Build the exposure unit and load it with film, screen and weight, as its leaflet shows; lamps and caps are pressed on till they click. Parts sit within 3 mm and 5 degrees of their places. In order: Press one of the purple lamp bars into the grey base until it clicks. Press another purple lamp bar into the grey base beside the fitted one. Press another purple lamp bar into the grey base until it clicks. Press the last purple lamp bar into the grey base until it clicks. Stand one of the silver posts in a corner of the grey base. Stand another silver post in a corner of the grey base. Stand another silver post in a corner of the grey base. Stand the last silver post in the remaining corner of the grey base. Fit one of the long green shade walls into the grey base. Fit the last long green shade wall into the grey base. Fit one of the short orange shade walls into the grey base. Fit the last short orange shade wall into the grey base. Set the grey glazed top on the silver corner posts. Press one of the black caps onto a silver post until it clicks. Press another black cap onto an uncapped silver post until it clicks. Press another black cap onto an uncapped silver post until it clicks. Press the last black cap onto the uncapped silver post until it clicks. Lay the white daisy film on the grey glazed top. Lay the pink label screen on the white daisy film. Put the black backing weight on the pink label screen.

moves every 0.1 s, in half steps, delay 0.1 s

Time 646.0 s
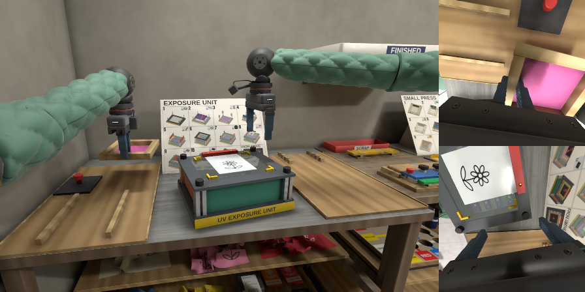C517 R532545435500600500468500595110e650495388 L429559420500600500497500600019e432520293

R619464499 L614472468500572500500
R621464499e591438469 L620472467500574498500
R619464499 L622474467500572498500
R607470499 L624472465500574500500
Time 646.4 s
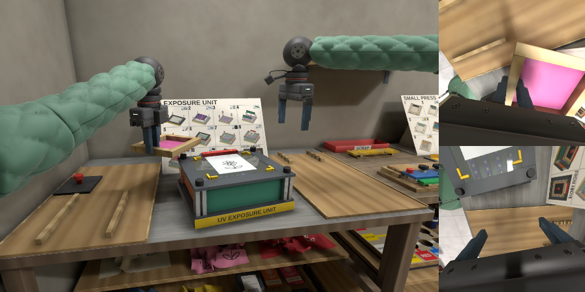C517 R562537435500600500468500595110e679478379 L456552413500600500553500585019e432524290

R581484498 L622474467500574500500e513490520
R553502498 L611480470500570498500e513488522
R524518499 L586492476498560498500e513490520
R508522499 L561508483500542498500
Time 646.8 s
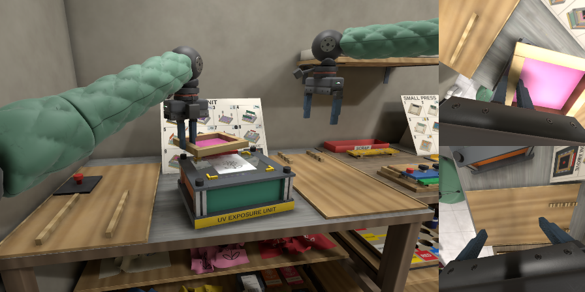C517 R577535435500600500468500595110e688471374 L478548407499600501586500552019e433523292

L538524489500522498500
L523534491500510498500
L511536494
L505526495
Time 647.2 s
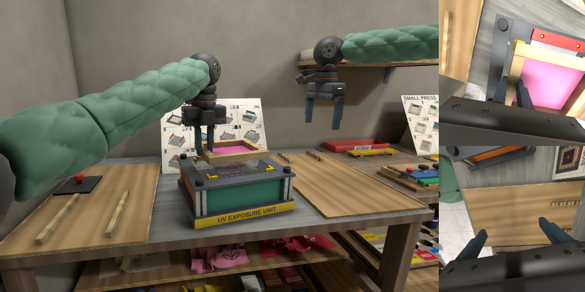C517 R578539435500600500468500595110e688471373 L488554405500600500595500532019e435524292

hold
L500498498
hold
hold
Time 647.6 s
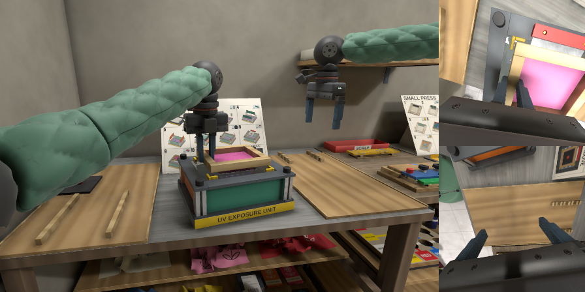C517 R578539435500600500468500595110e688471373 L488557405500600500595500532019e436526291

hold
hold
R499496496
hold
R499496496
hold
hold
R498496498
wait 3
L500502498
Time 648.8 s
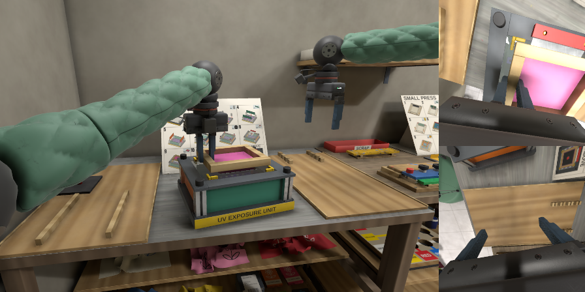C517 R578539435500600500468500595110e688471373 L488557405500600500595500532019e436526291

L500506498
L500508498
L498506498
L498504498
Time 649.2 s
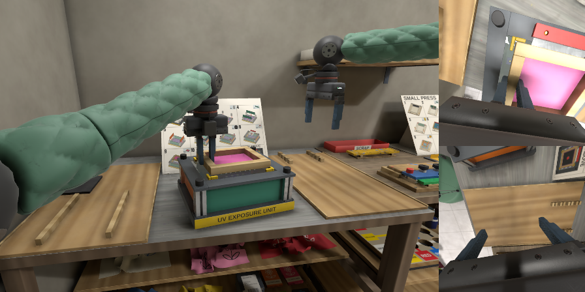C517 R578539435500600500468500595110e688471373 L488559405500600500595500532019e436526291

hold
hold
hold
L500500498
L500504498
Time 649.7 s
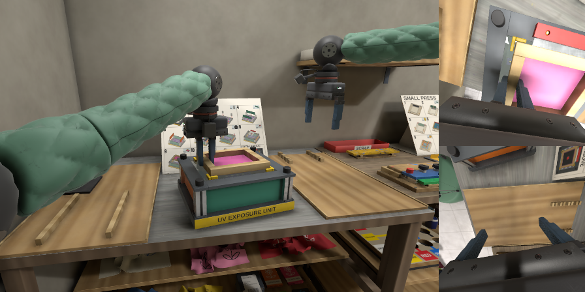C517 R578539435500600500468500595110e688471373 L488560405500600500595500532019e436527291

hold
L501498496
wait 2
L498498498500500500510
hold
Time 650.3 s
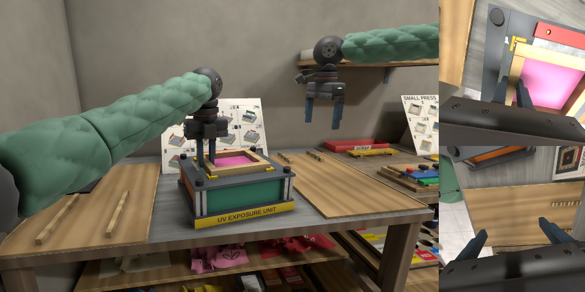C517 R578539435500600500468500595110e688471373 L488561405500600500595500532019e436527290

hold
hold
L500494498
L501480496
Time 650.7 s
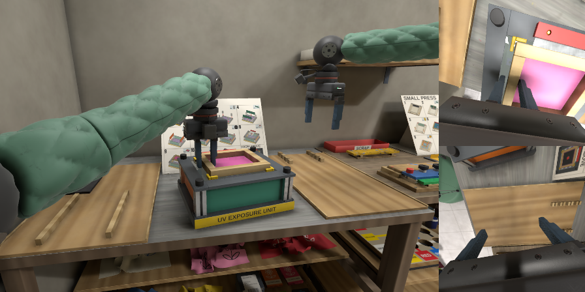C517 R578539435500600500468500595110e688471373 L488561405500600500595500532029e436527291

L496464497500500500513
L484448502502496500500
L465442505502492500500
L434462513504480503500
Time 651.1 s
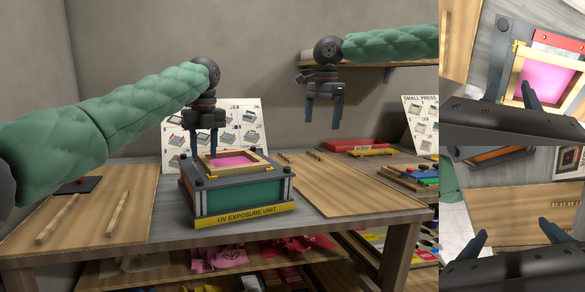C517 R578539435500600500468500595110e688471373 L486553405500600501594500534042e435525291

L406490519506468503500e478482499
L389510524508464503500e477486495
L379518527509464505500e479488495
L371522528507462507500e482488497
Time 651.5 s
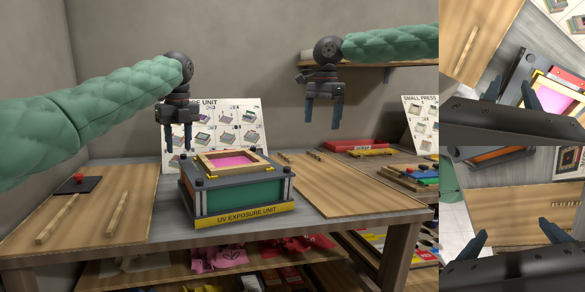C517 R578539435500600500468500595110e688471373 L465552410497600505584500554042e429522290

L373520528507460507500e487484504
L375520527507460507500e491482509
L373522526507460507500e494480513
L375520527507462507500e499476520
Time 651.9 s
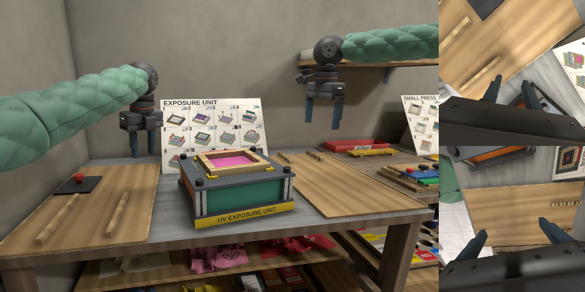C517 R578539435500600500468500595110e688471373 L435558418490599507562500579042e424519288

L373520526507462509500e502470529
L377520525507462509500e507466535
L377520525505462509500e512460544
L373520526505462511500e518450557
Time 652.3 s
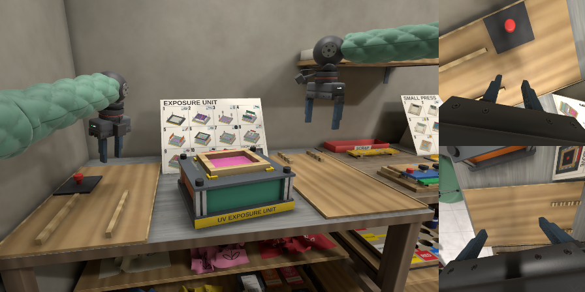C517 R578539435500600500468500595110e688471373 L411563423483598507540500592042e422515290

L378522523505462511500
L398522518503468508500
L423524513501474506500
R501496496 L457528506501486504500
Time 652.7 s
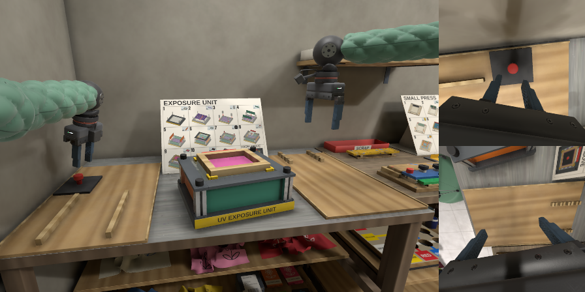C517 R578539435500600500468500595110e688471373 L386569428476597503515500599042e425505300

L484526500
L499518496502500502500
L503502496
hold
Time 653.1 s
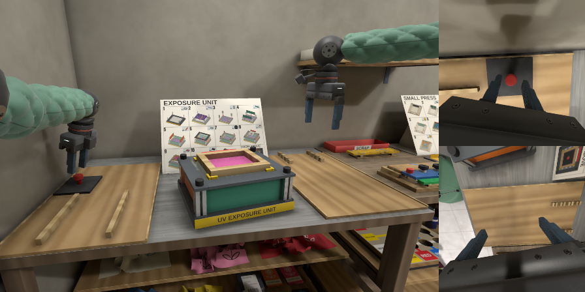C517 R578539435500600500468500595110e688471373 L382574429474597503511500599042e428502305

hold
hold
hold
L501514494
L499532494
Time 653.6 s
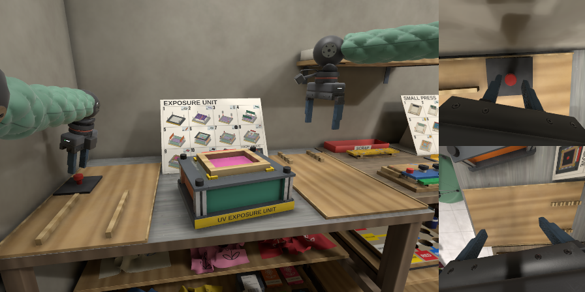C517 R578539435500600500468500595110e688471373 L382574429474596503511500599042e428502305

L501538494
L501532494
L501518492
hold
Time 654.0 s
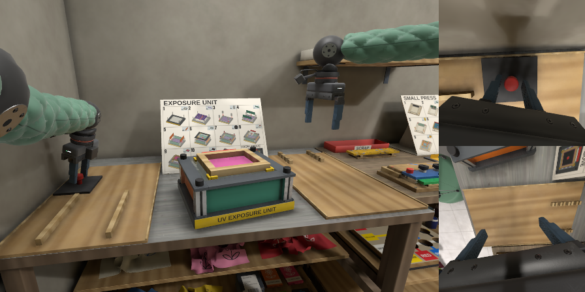C517 R578539435500600500468500595110e688471373 L382583429474597503511500599042e432503307

hold
hold
hold
hold
L503496494500500500460
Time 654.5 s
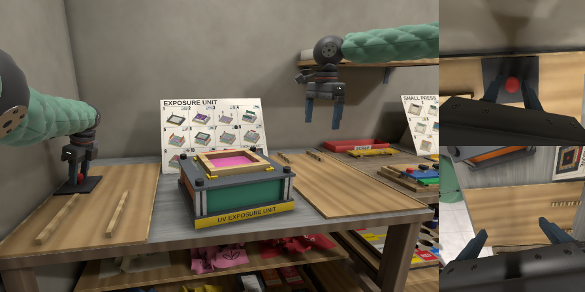C517 R578538435500600500468500595110e688471373 L382583429474597503511500599042e432503307

L503494494500500500460
L503494494500500500460
L501494494500500500462
hold
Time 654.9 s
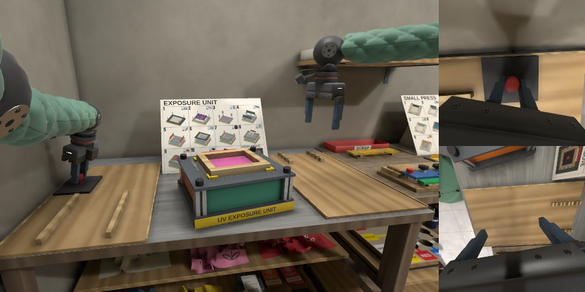C517 R578539435500600500468500595110e688471373 L382583429474596503511500599027e432502307

hold
L501486494
L501472494
L507446495
